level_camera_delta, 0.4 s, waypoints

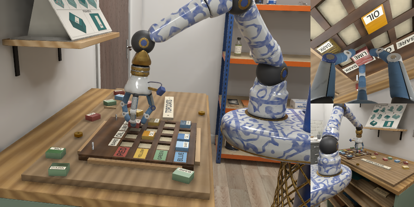R -56 351 995, -8 100 -6, -92 -10 -38, 40, tips 0 -27 147, 25 14 147, -25 14 147. Base. Camera 418, 1 28 96, 100 -3 0

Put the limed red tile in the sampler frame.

R501503500499502501485t500503500i498498500m503497499
